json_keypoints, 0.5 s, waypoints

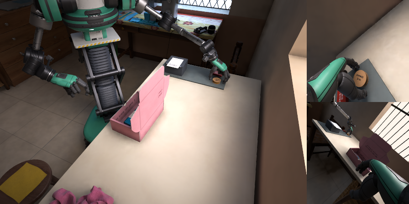R 434 -189 126, 9 24 -97, 41 88 26, 60, tips 15 9 125, 24 84 126, 6 85 126, -10 41 67, -22 40 60. L 512 606 22, 0 1 -100, -76 -65 0, 68, tips 15 -5 124, 23 -89 125, 6 -88 125, -10 -40 66, -22 -39 59. Base. Camera 1226 -164 697, -68 32 -66, 42 91 0
{"right": {"points": [422.6, -217.7, 241.6, 417.3, -224.2, 115.4, 450.1, -154.0, 135.8], "thumb": [14.6, 9.4, 124.5], "index": [24.0, 84.4, 125.6], "middle": [6.4, 84.5, 125.6], "ring": [-9.5, 40.6, 66.5], "little": [-21.6, 39.5, 59.9]}, "left": {"points": [512.1, 604.8, 141.8, 478.6, 576.8, 21.6, 545.9, 634.2, 22.0], "thumb": [15.0, -4.8, 124.3], "index": [23.4, -88.6, 125.4], "middle": [6.2, -88.0, 124.7], "ring": [-9.9, -40.5, 65.9], "little": [-21.6, -39.2, 59.4]}, "base": [0.0, 0.0, 0.000]}

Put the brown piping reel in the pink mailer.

{"right": {"points": [423.3, -216.6, 241.7, 417.9, -223.4, 115.4, 450.8, -152.9, 135.9], "thumb": [14.7, 9.1, 124.5], "index": [24.0, 84.6, 125.6], "middle": [6.4, 84.7, 125.6], "ring": [-9.5, 40.4, 67.1], "little": [-21.5, 39.5, 59.9]}, "left": {"points": [511.9, 604.7, 144.0, 489.0, 586.2, 23.9, 534.3, 624.7, 24.1], "thumb": [16.0, -24.9, 123.3], "index": [23.4, -77.9, 125.3], "middle": [6.2, -77.8, 123.8], "ring": [-9.9, -40.4, 62.9], "little": [-20.5, -40.2, 55.9]}}
